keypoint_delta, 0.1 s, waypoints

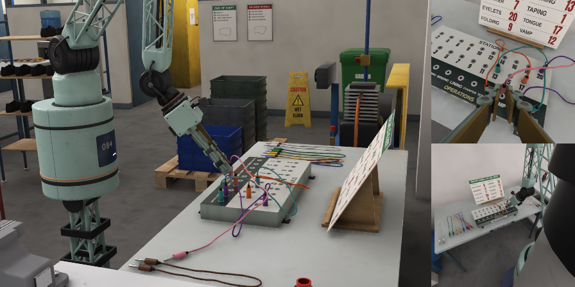R 10 503 1570, 59 81 -5, -8 0 -100, 13. Base. Camera 633, -1 26 96, 100 4 0

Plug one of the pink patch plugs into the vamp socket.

R500502499499501486501501513 B500500500
